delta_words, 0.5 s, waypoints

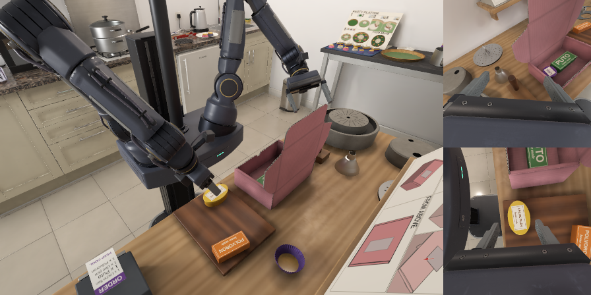R -54 495 488, 35 89 30, 64 0 -76, 72. L 311 388 763, 19 52 -83, -96 26 -6, 110. Base. Camera 586, -2 60 80, 100 3 0

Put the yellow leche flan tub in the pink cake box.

R right 17 down 53 away 11 ccw 3 L right 0 tipaway 0
